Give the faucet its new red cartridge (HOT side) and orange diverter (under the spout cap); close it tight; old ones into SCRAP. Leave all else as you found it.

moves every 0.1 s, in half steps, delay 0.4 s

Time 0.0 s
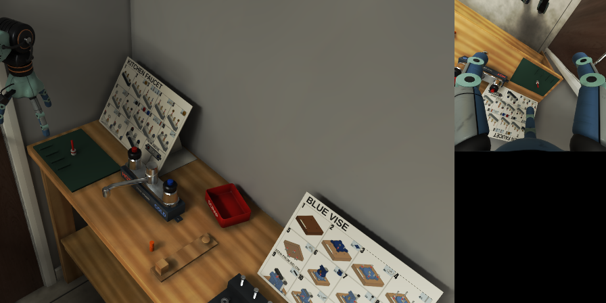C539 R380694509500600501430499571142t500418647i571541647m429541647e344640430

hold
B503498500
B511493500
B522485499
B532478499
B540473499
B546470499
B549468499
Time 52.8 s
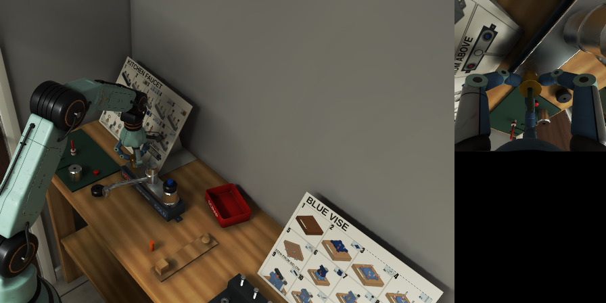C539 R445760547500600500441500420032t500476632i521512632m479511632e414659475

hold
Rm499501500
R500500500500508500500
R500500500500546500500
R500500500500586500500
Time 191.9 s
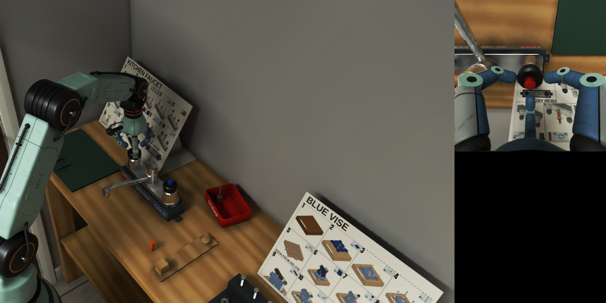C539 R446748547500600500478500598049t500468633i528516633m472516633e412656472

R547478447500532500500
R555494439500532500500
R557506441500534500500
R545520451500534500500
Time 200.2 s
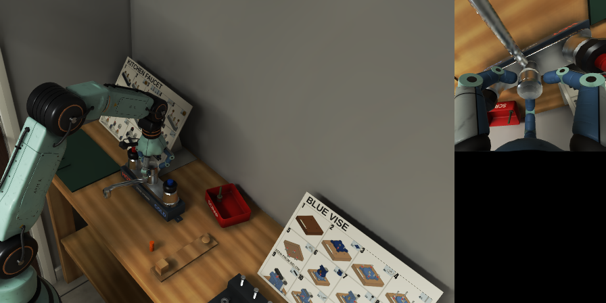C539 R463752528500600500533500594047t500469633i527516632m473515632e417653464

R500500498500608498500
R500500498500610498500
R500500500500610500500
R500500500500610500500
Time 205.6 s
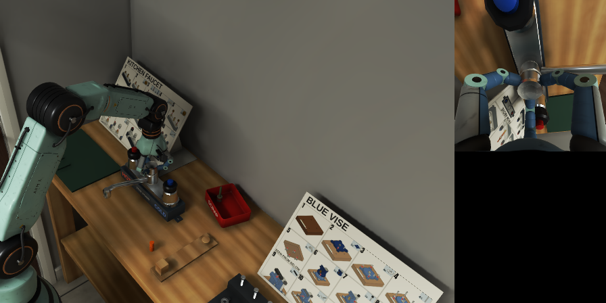C539 R463752528500600500401500487034t500475632i521513632m479512632e417653464

Rt500507496i491493494m511495494
Rt500506497i492494495m510496495
Rt500505497i493495496m508496496
Rt500502499i498498499m503499499
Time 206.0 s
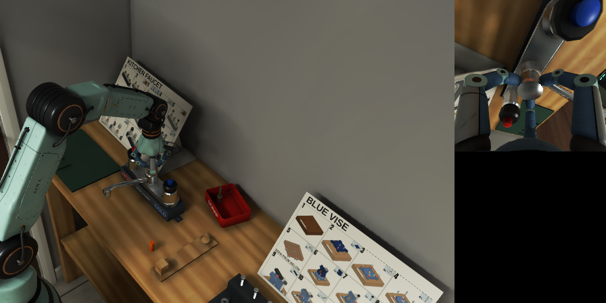C539 R463752528500600500425500434034t500475632i521513632m478512632e417653464

Rt500499500i501500500m499500500
Rt500497500i502501500m498501500
R500500500t500495500i504502500m497502500
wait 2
Rm499501500
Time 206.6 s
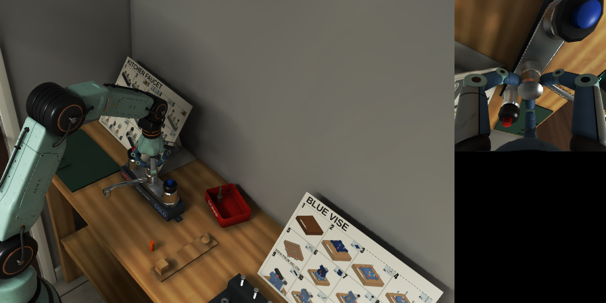C539 R463752528500600500425501434037t500474632i522513632m477513633e417653464

R500500500500508500500m499501500
R500500500500546500500i501500500
R500500500500588500500m499500500
R500500500500606500500
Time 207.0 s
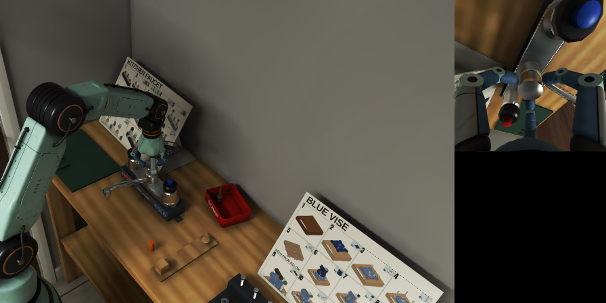C539 R463752528500600500425501434044t500470632i526515632m474515632e417653464

R500500500500610500500
R500500500500610500500
R500500500500610500500
R500500500500610500500
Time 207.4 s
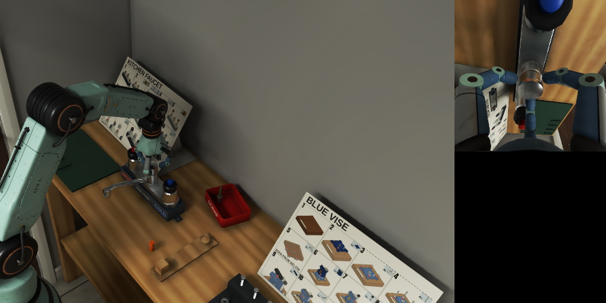C539 R463752528500600500404500473045t500469632i527515632m474515633e417653464

R500500500500610500500
R500500500500610500500
R500500500500610500500
R500500500500610500500
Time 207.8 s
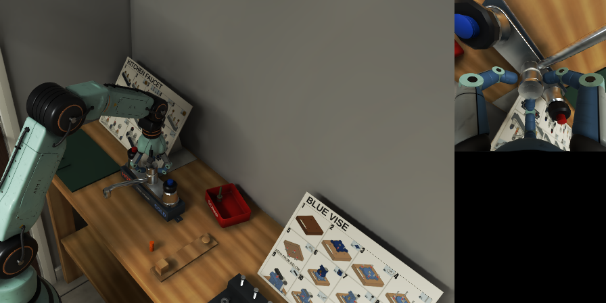C539 R463752528500600500415500553046t500469632i527515632m473515633e417653464

R500500500500610500500
R500500500500610500500
R500500500500608500500
R500500500500610500500
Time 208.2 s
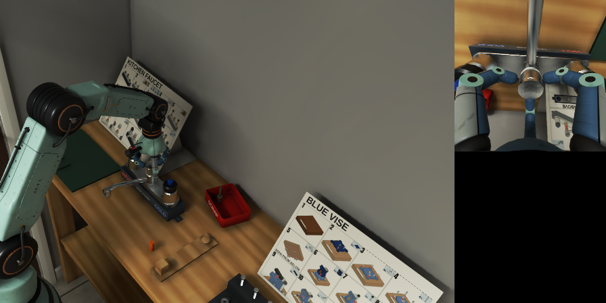C539 R463752528500600500481500598046t500469632i527515632m473515633e417653464

R500500500500610500500
R500500500500612498500
R500500500500610498500
R500500500500610500500
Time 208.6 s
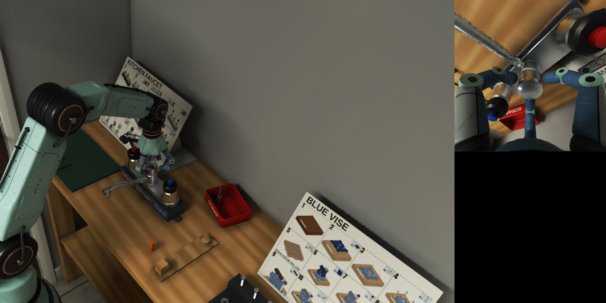C539 R463752528500600500560500580046t500469632i527515632m473515633e417653464

R500500500500610500500
R500500500500610500500
R500500500500608500500
R500500500500610498500
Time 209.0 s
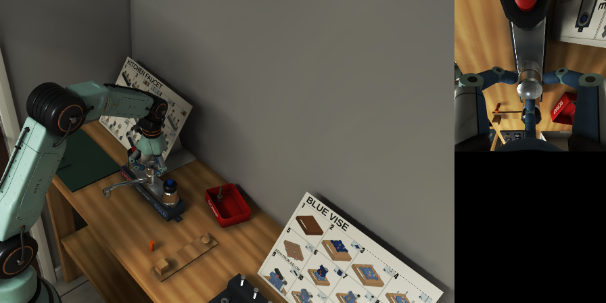C539 R463752528500600500600500509046t500469632i527515632m473515633e417653464

R500500500500612498500
R498500500500610500500
R500500500500608500500
R500500500500610498500
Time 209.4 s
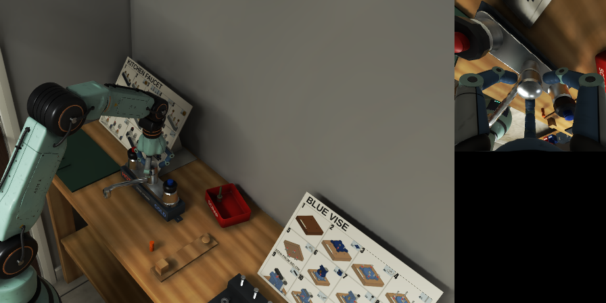C539 R463752528500600500574500433046t500469632i527515632m473515633e417653464

R500500500500604498500
R500500500500564500500
R500500500500522500500
hold
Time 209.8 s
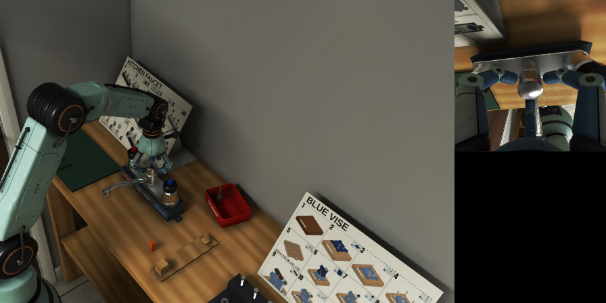C539 R463752528500600500499500400046t500469632i527515632m473515633e417653464

hold
Rt500503500i496498500m504498500
hold
Rt500504500i496498500m504498500
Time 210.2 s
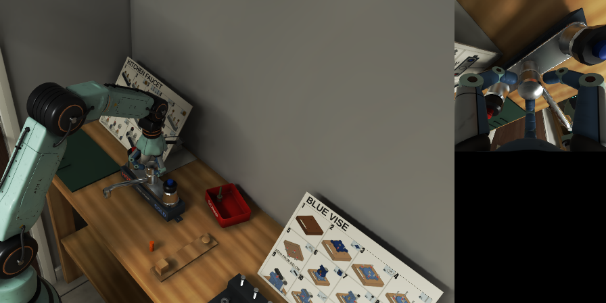C539 R463752528500600500461500408046t500469632i527515632m473515633e417653464

Rt500505500i496498500m504498500
Ri500500501m501500500
Rt500500499i498499499m502499499
Rt500503498i492496496m508495496
Rt500507496i487493492m513492492
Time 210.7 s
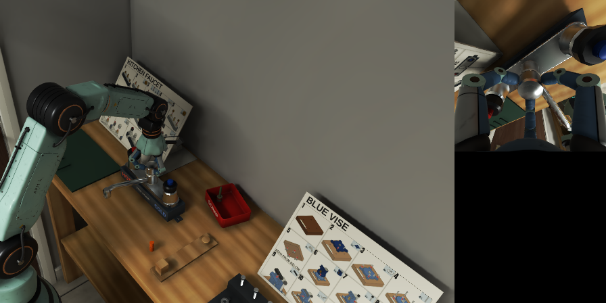C539 R463752528500600500461500408039t500472632i523513632m476514633e417653464

R500500500500492500500t500509495i486492491m514492491
R500500500500454500500t500509496i487493492m513493492
R500500500500414500500i488493493
R500498500500394500500
R500498500500392500500
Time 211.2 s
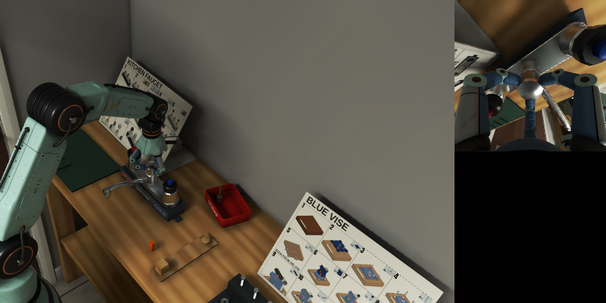C539 R463752528500600500462500407034t500474632i522512632m478512632e417653464

R500500500500390502500
R500500500500390502500
R500498500500390500500
R500498500500392500500
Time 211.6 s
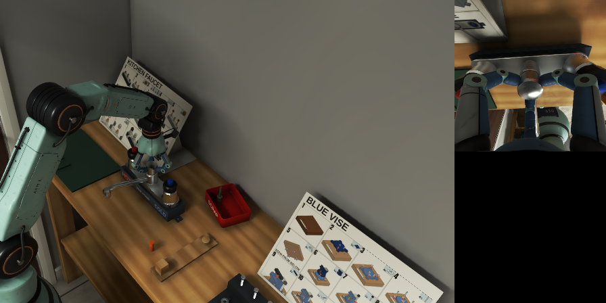C539 R463752528500600500525500403034t500475632i521512632m478512632e417653464

R500500500500390500500
R500500500500390500500
R500498500500390500500
R500498500500390500500
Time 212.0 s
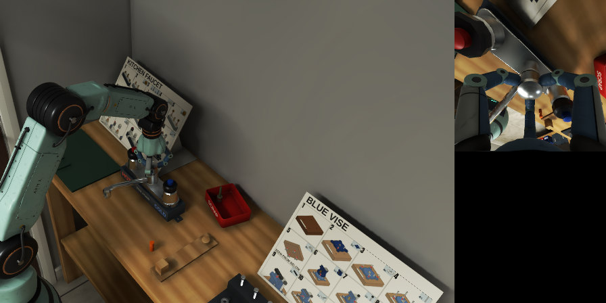C539 R463752528500600500589500454034t500475632i521512632m478512632e417653464

R500500500500390500500
R500500500500390500500
R500498500500390500500
R502498500500390500500
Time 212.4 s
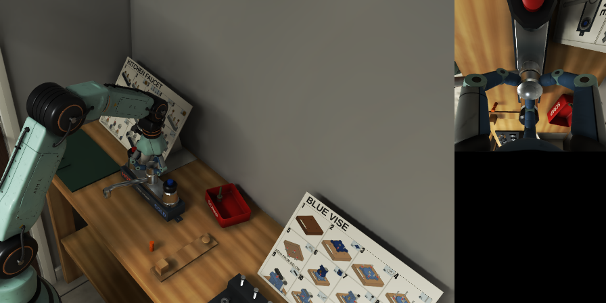C539 R463752528500600501594500534034t500475632i521512632m478512632e417653464

R502500500500390500500
R500500500500388500500
R500498500500390500500
R502500500500390500500
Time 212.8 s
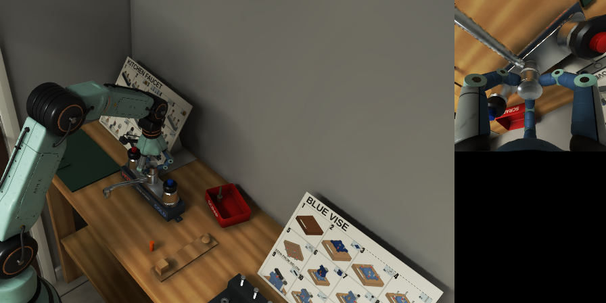C539 R463752528500600500538500592034t500475632i521512632m478512632e417653464

R502500500500388500500
R502498500500390500500
R502498500500390500500
R500500500500390500500t500508495i489492493m513494493
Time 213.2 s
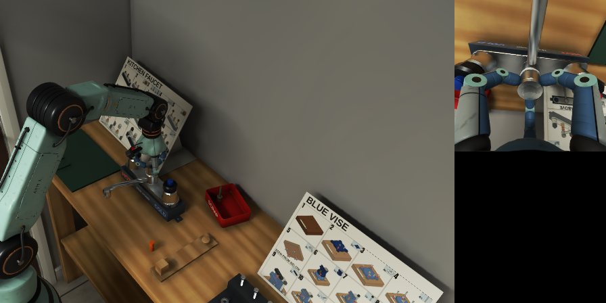C539 R463752528500600500457500590034t500475632i521512632m478512632e417653464

R500500500500390500500
R500498500500388502500
R500498500500392502500
R502500500500398500500
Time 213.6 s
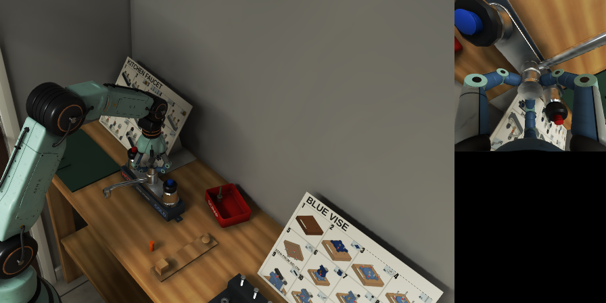C539 R463752528500600500404500529034t500475632i521513632m478512632e417653464

R500498500500436500500
R500498500500478500500
hold
hold
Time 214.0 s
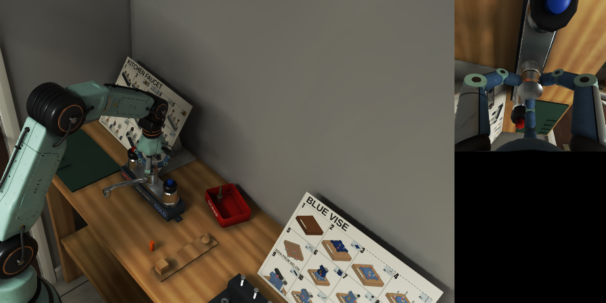C539 R463752528500600500414500449034t500475632i521512632m478512632e417653464

Rt500504498i494496497m507497497
Rt500501500i499500500m501500500
Rt500498500i502501500m498501500
Rt500496500i503502500m497502500
Rt500496500i503502500m497502500
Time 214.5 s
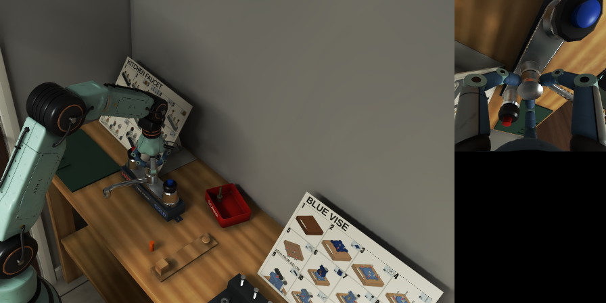C539 R463752528500600500425500434034t500475632i521512632m478512632e417653464

Rt500497500m498501500
Ri502501500m498501500
hold
R500500500500524500500
R500500500500568500500t500499501i501500500
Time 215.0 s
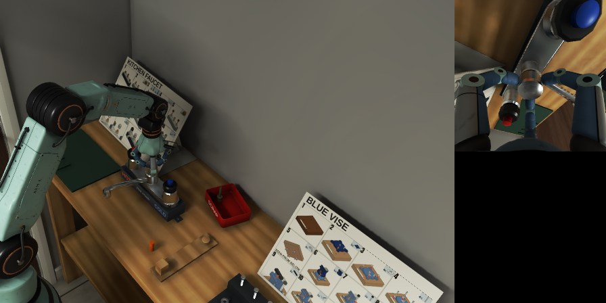C539 R463751528500600500425500434041t500471632i524514632m475514633e417653464

R500502500500598500500
R500502500500610500500
R500500500500610500500
R500498500500610498500
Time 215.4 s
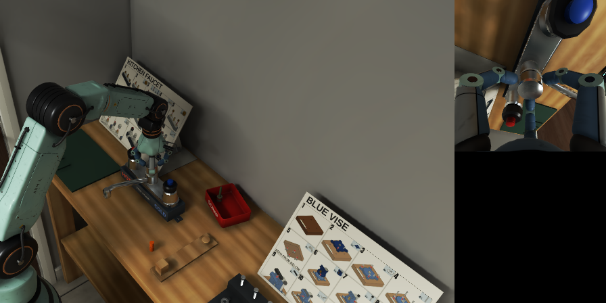C539 R463751528500600500412500453045t500469632i526515632m473515633e417653464

R500500500500610500500
R500500500500610500500
R500500500500610500500
R500500500500610500500
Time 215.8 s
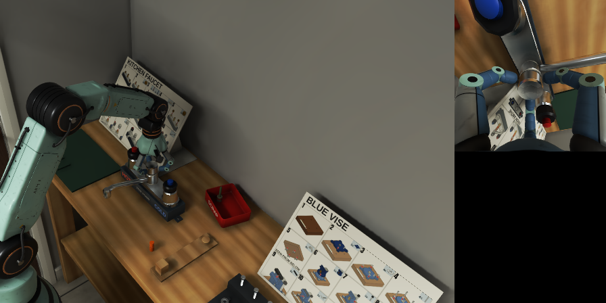C539 R463752528500600500403500524046t500469633i527515632m473515633e417653464

R500500500500612500500
R500500500500612500500
R500500500500608500500
R500500500500610500500
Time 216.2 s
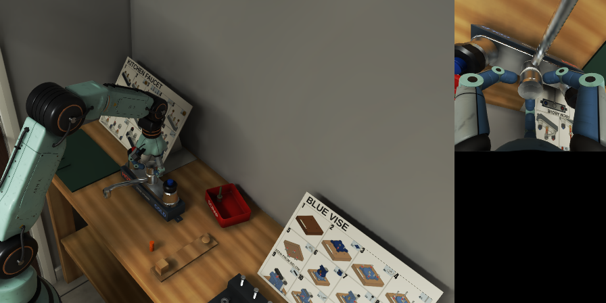C539 R463752528500600500452500587046t500469633i527515632m473515633e417653463

R500500500500610500500
R500500500500610500500
R500500500500610500500
R500500500500612500500
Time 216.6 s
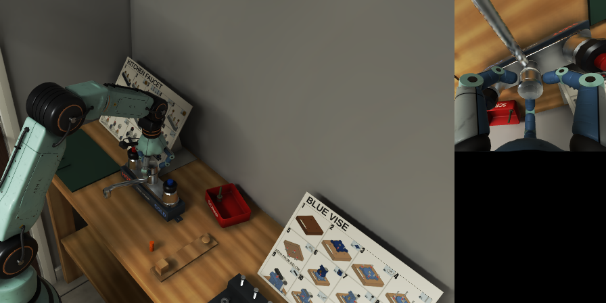C539 R463752528500600500532500595046t500469633i527515632m473515633e417653464

R500500500500610500500
R500500500500608498500
R500500500500608498500
R500500500500610500500
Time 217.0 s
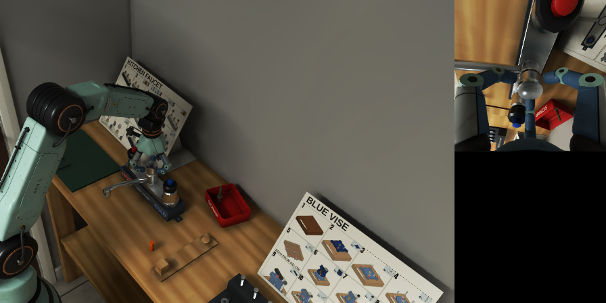C539 R463752528500600500592500539046t500469633i527515632m473515633e417653464

R500500500500610500500
R500500500500610500500
R500500500500610498500
R500500500500610498500
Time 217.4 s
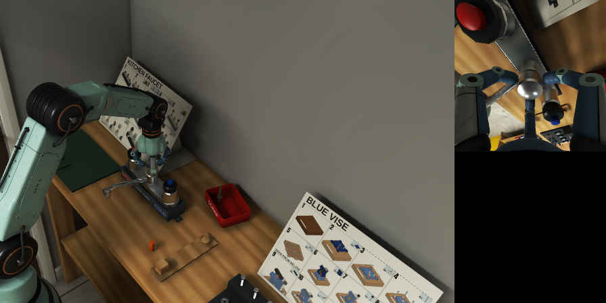C539 R463752528500600500591500458046t500469633i527515632m473515633e417653464

R500500500500610500500
R500500500500610500500
R500500500500584498500
R500500500500540498500
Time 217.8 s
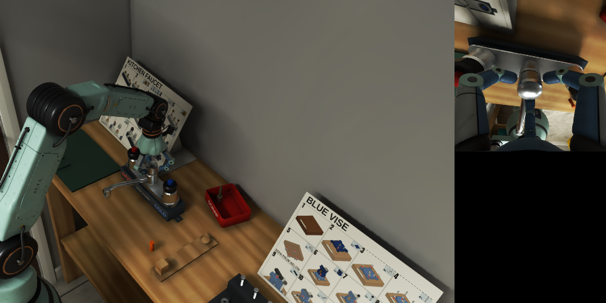C539 R463752528500600500530500405046t500469633i527515632m473515633e417653464

hold
hold
Rt500504500i496498500m505498500
hold
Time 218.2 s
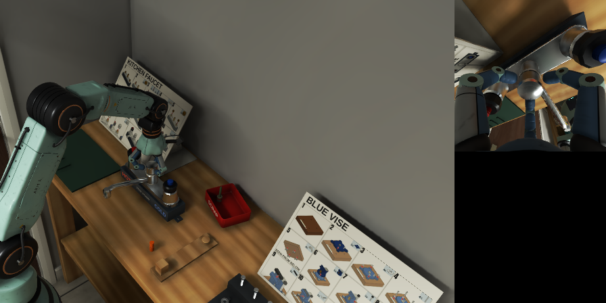C539 R463752528500600500463500407046t500469633i527515632m473515633e417653464

Ri496498500m504498500
Rt500505500i496498500m500499500
Rt500505500i496498500
R500500500t500501499i498499499m503498499
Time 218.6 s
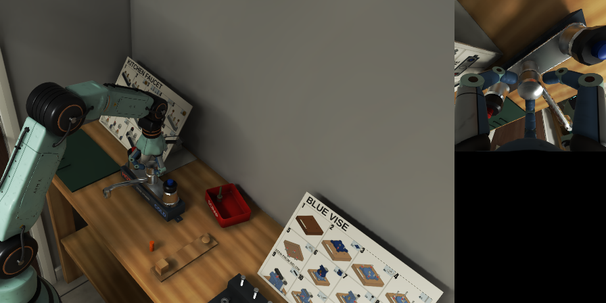C539 R463752528500600500461500408042t500471633i525514632m475514633e417653464

Rt500504497i493496496m509495496
Rt500506496i490494494m512493494
R500500500500494500500
R500500500500454502500i491495495
R500498500500412502500m509495495
R500498500500394500500i491495495m510495494
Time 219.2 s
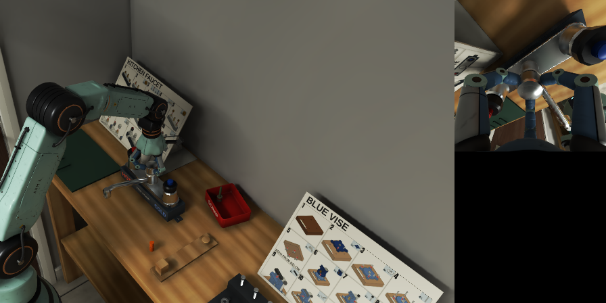C539 R463752528500600500462500408036t500474633i522513632m478513633e417653464

R500500500500390500500t500508496i490494494m512495493
R500498500500390500500i488493493m513494492
R500498500500392500500t500509495i488492492m514494492
R500498500500390502500
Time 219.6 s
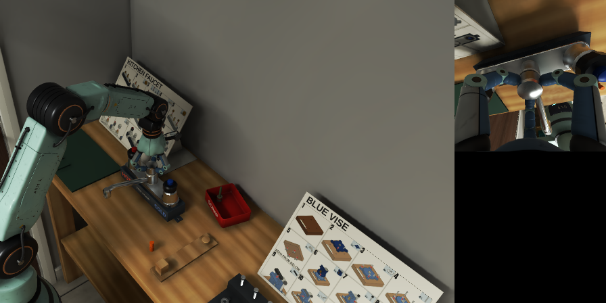C539 R463752528500600500505500400035t500474632i521513632m478512633e417653464

R500498500500388502500
R500498500500390500500
R500498498500390500500
R500498498500390500500
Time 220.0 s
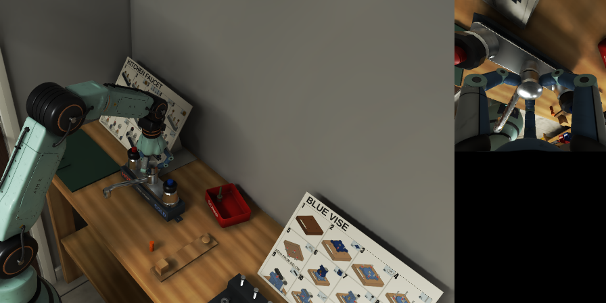C539 R463752528500600500577500436034t500475632i521512632m478512632e417653464

R500498498500390502500
R500498498500390502500
R500498500500390500500
R500498500500390500500
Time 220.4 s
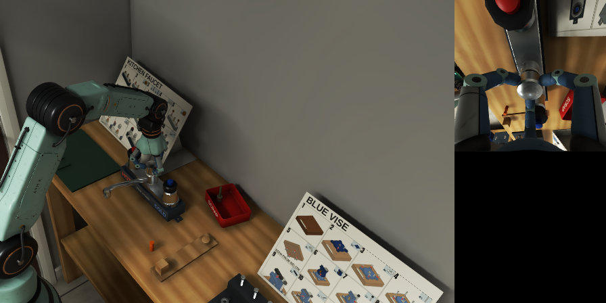C539 R463752528500600500599500514034t500475632i521512632m478512632e417653464

R500498498500388500500
R502498498500388500500
R502498500500392500500
R500498500500390500500
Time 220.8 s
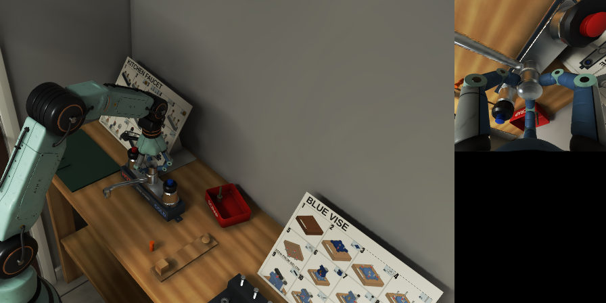C539 R463752528500600500557500583034t500475632i521512632m478512632e417653464

R500498500500388500500
R502498500498388500500
R502498500498390500500
R502498500500390500500
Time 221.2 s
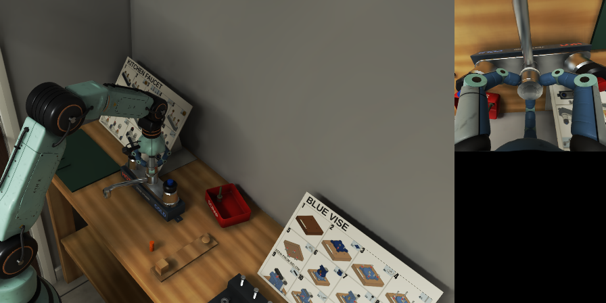C539 R463752528500600500477500597034t500475632i521512632m478513632e417653463

R502498500500392502500
R500498500500392500500
R500498500500390500500
R500498500500388500500
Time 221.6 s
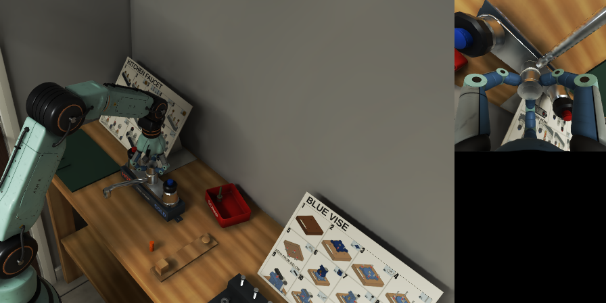C539 R463751528500600500412500547034t500475632i521512632m479513632e417653464

R502498500500396500500
R500498500500436500500
hold
hold
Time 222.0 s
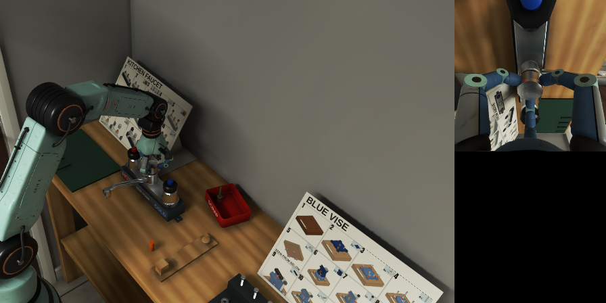C539 R463751528500600500406500467034t500475632i521512632m478513632e417653463

R500498500500500500500
hold
Rt500506497i491494495m510495495
Rt500502499i497498499m504498499
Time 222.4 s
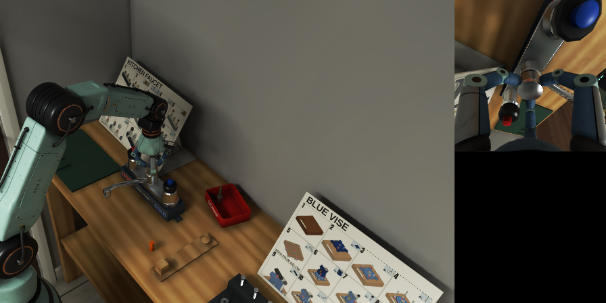C539 R463751528500600500425500434035t500474632i522513632m478513633e416653463

Rt500499500i501500500m499500500
Rt500497500i502501500m498502500
Rt500495500i504502500m496502500
Rm497502499
Rt500498500
Ri501501500m499501500
R500500500500508500500
R500500500500546500500
R500500500500586500500i501500500
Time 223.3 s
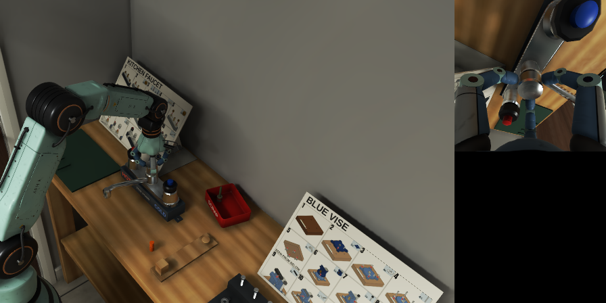C539 R463751528500600500425500434043t500470632i525514632m475515633e416653463

R500502500500606500500
R500502500500610500500
R500500500500610500500
R500500500500610500500
